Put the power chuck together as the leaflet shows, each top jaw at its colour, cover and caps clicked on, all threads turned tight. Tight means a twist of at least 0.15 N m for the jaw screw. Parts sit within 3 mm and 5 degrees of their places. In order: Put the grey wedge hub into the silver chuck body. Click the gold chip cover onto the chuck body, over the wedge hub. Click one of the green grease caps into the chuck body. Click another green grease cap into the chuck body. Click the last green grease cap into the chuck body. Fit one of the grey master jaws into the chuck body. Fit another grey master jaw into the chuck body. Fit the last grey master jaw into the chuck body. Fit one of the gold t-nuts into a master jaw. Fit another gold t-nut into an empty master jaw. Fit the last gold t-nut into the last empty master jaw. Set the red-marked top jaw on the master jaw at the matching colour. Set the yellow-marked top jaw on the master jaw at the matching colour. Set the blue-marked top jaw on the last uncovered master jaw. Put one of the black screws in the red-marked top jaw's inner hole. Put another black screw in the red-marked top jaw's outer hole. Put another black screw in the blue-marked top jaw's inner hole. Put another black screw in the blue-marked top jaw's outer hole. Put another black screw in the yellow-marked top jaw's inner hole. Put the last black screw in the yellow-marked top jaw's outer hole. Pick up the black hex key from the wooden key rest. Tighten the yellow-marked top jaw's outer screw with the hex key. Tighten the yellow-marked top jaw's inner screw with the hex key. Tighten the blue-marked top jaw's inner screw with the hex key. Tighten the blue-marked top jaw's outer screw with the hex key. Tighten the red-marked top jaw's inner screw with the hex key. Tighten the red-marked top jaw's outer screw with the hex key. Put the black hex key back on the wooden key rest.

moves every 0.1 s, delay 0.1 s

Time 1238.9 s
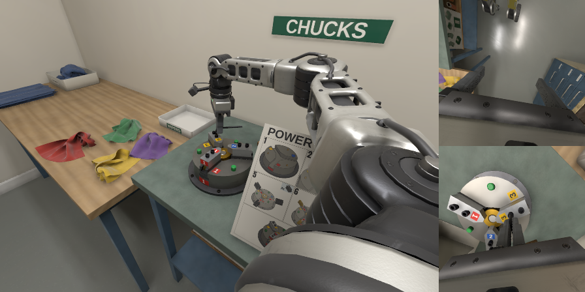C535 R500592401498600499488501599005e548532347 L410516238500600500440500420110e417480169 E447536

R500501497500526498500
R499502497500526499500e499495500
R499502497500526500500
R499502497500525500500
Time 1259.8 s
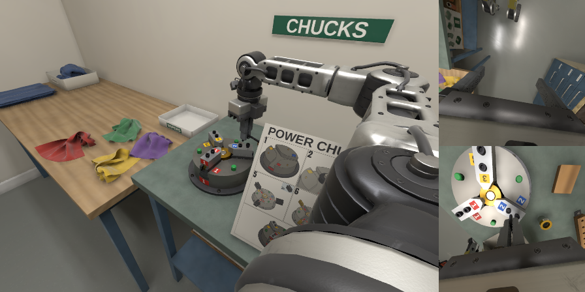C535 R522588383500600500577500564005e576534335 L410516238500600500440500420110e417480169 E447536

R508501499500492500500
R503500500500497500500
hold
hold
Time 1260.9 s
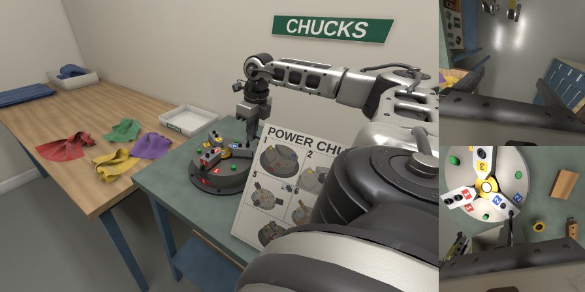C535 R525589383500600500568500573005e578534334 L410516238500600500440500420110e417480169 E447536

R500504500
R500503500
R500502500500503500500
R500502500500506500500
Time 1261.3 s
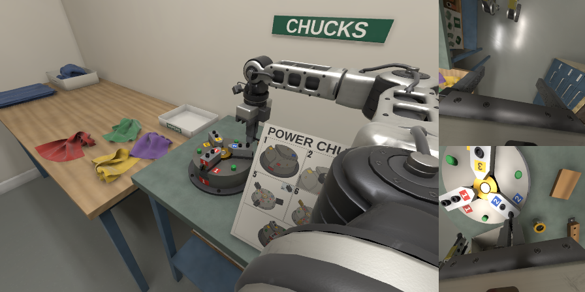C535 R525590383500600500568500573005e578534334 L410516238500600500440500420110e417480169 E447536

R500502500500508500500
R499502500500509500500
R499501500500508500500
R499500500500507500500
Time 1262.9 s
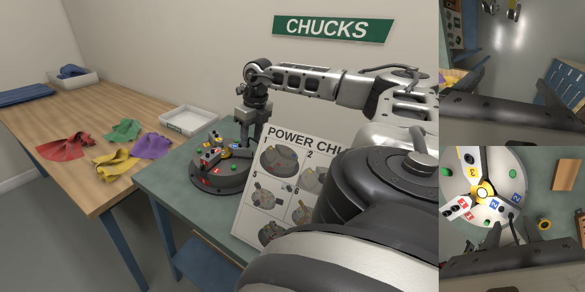C535 R525592383500600500579500561060e578534334 L410516238500600500440500420110e417480169 E447536

hold
R499499497500506500500
R498498491500517500500
R496498484500520500500
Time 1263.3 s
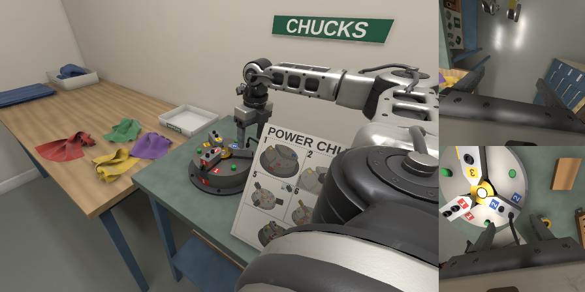C535 R525591382500600500583500556072e579534333 L410516238500600500440500420110e417480169 E447536

R493499479500514500500
R484500478500506500500
R473500480
R465500489
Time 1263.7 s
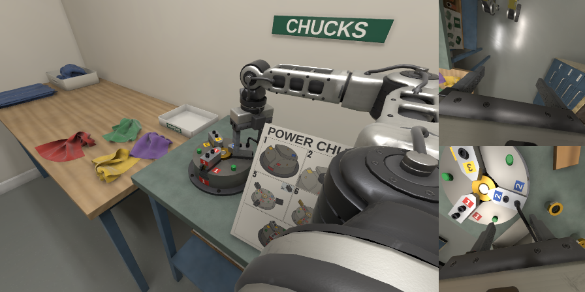C535 R521591374500600500591500541072e580534332 L410516238500600500440500420110e417480169 E447536

R462500504
R468500520
R479501532
R496501537
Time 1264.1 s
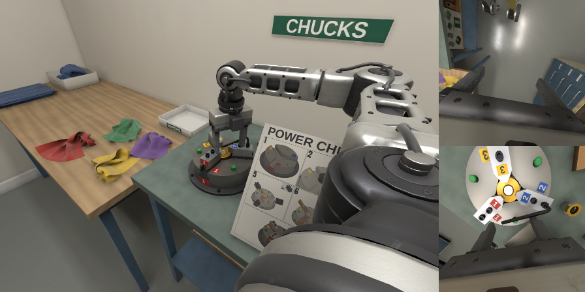C535 R507591375500600500591500541072e569534339 L410516238500600500440500420110e417480169 E447536

R513500536
R527500526
R536500512
R538500496
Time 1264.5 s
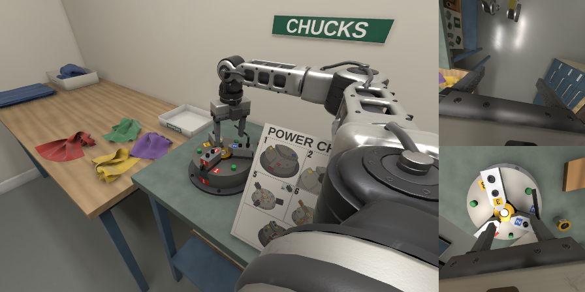C535 R510591389500600500591500541072e565535342 L410516238500600500440500420110e417480169 E447536

R533500480
R520500469
R504500462
R487500465
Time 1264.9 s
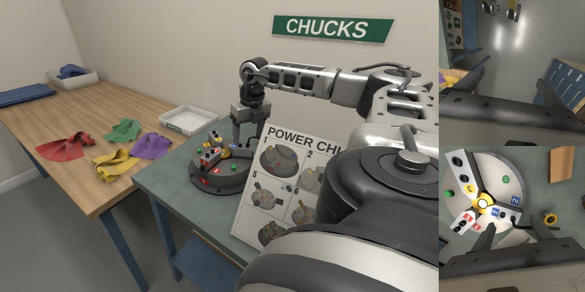C535 R523591382500600500591500541072e577534334 L410516238500600500440500420110e417480169 E447536

R473500473
R464501488
R461501504
R468500520
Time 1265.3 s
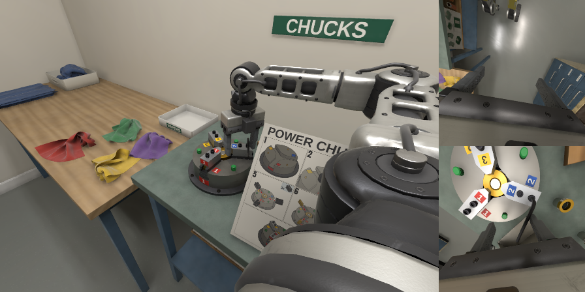C535 R514591371500600500591500541072e576534335 L410516238500600500440500420110e417480169 E447536

R480500532e471499517 Le500500500
R496500537
R512499537
R527501526
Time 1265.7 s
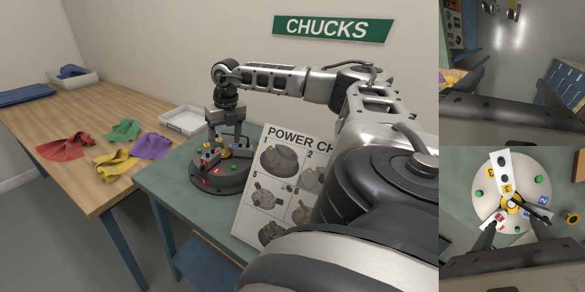C535 R505591383500600500591500541072e564534342 L410516238500600500440500420110e417480169 E447536

R537500512
R538500495
R532500480
R520500469
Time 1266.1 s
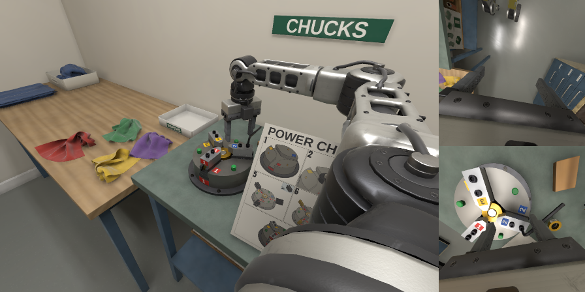C535 R519591389500600500591500541072e570534339 L410516238500600500440500420110e417480169 E447536

R504500462
R487501465
R473501473
R465500488
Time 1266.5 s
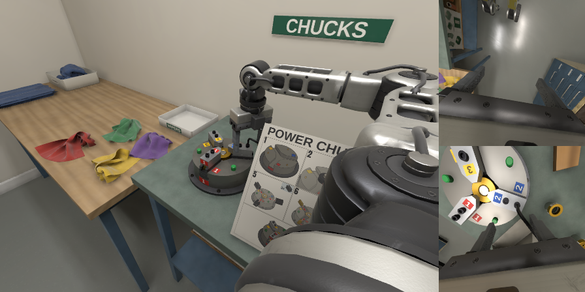C535 R521591375500600501591500541072e580534332 L410515238500600500440500420110e417480169 E447536

R462500505
R468500520
R479500532
R496500537
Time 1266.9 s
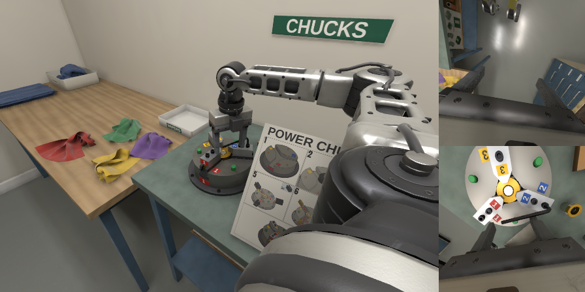C535 R507592375500600500591500541072e569534339 L410516238500600500440500420110e417480169 E447536

R513501536
R527501526
R536500512
R538499496
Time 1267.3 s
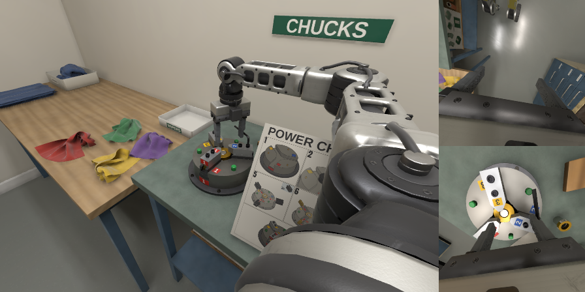C535 R510592389500600499591500541072e565535342 L410516238500600500440500420110e417480169 E447536

R533500480
R520500468
R504500462
R487500464500498500500
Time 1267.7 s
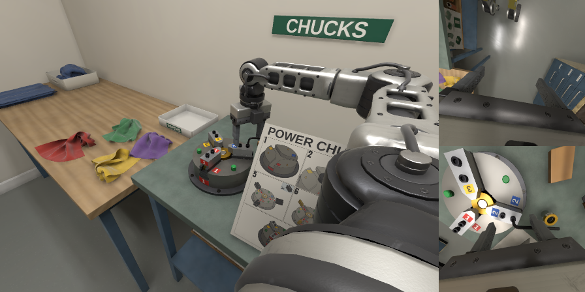C535 R524592382500600500591500541072e577534334 L410516238500600500440500420110e417480169 E447536

R473501471500493500500
R468501483499481500500
R470500495499464499500
R480500508500453500500
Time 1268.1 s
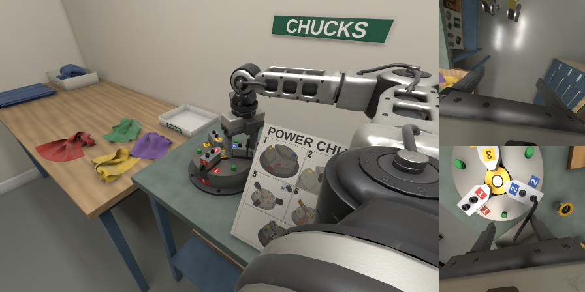C535 R515592370500600500585500553072e577534334 L410516238500600500440500420110e417480169 E447536

R494500521500449500500
R512500529500449500500
R529500531500450500500
R543501525500450500500
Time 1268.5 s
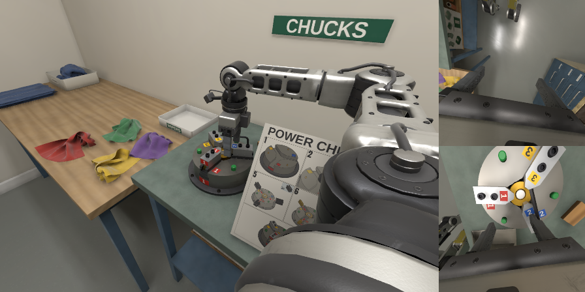C535 R512592377500600500529500596072e572534338 L410516238500600500440500420110e417480169 E447536

R553500514500449500500e524500483 Le500500500
R551500505500454500500
R537500498500465500500
R517501496500479500500
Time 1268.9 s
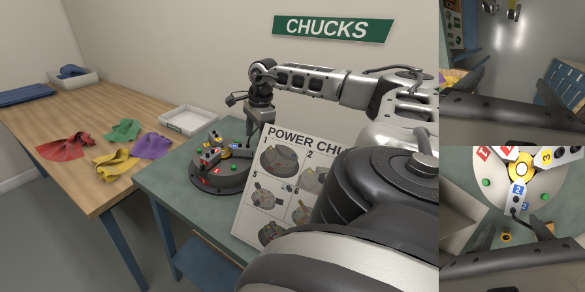C535 R531592385499600500460500592072e580534332 L410516238500600500440500420110e417480169 E447536

R493500501499491501500
R478500505499497501488
R473500507499500502500
R479501506499500502467
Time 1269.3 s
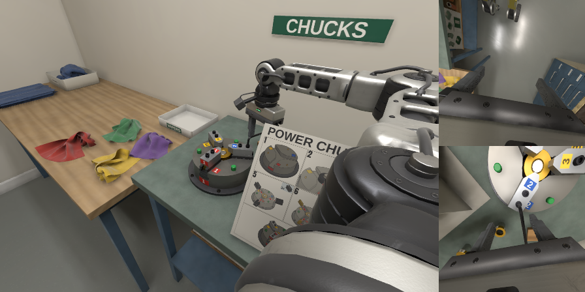C535 R531592385498600499443500582067e580534332 L410516238500600500440500420110e417480169 E447536

R489500503499500501500
hold
hold
R500500500500500500466
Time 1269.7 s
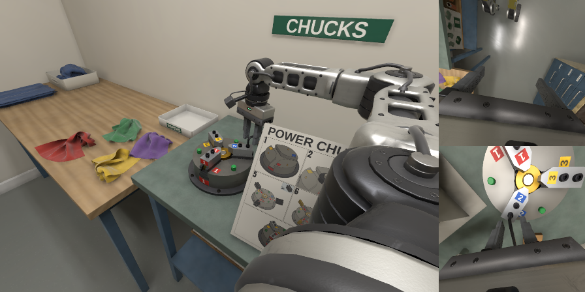C535 R526592386497600498443500582034e576534335 L410516238500600500440500420110e417480169 E447536

hold
hold
hold
hold
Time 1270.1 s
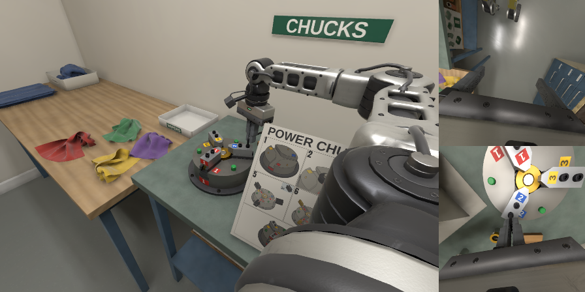C535 R526592386497600497443500582005e576534335 L410516238500600500440500420110e417480169 E447536

hold
R500501500501508499500
R501502499501516499500
R501502498501522499500
R501502498500524498500
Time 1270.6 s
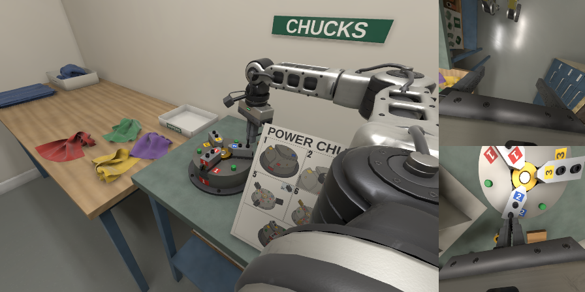C535 R526592386497600499456500590005e577534335 L410516238500600500440500420110e417480169 E447536

R501502498500525498500
R500502497501526498500
R500502497501526499500
R500502497500526499500
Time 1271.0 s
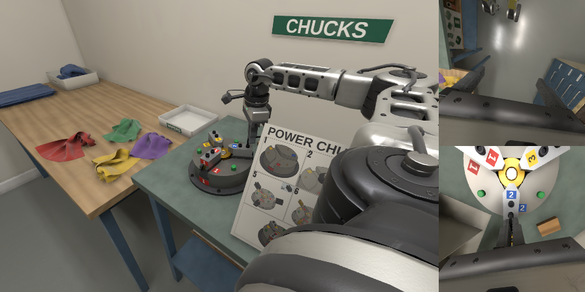C535 R526592385500600501492499600005e577534334 L410516238500600500440500420110e417480169 E447536

R500502497499526500500
R500502497499526500500
R499502497499526500500
R499502498500526499500
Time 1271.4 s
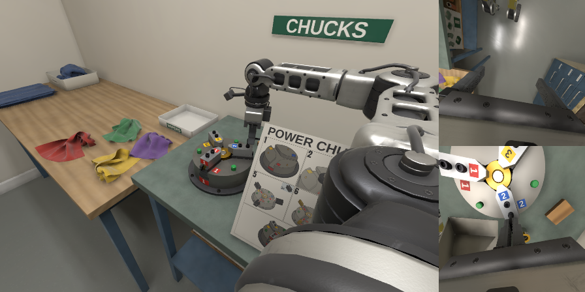C535 R526592384499600500528500596005e578534334 L410516238500600500440500420110e417480169 E447536

R499502498500520499500
R499502499500513499500
R499502499499510499500
R499502499499510499500
